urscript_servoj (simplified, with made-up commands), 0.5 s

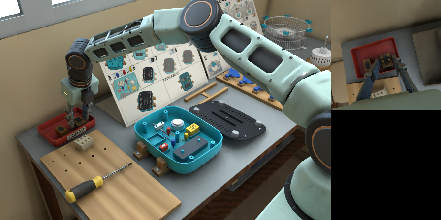R joints 15 76 50 57 -67 50 36, 775 75 825, 34 1 -94, 1 -100 0, 42. Torso joints 371. Base. Camera -25 461 1469, 57 -57 -59, -71 -70 -1
servoj([0.2617, 1.3347, 0.8780, 1.0004, -1.1705, 0.8682, 0.6319])
rq_move(177)
set_torso([0.371])
set_base([0.000, 0.000, 0.0000])

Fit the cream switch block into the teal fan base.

servoj([0.1858, 1.2286, 0.8537, 0.9492, -1.0529, 1.0914, 0.9575])
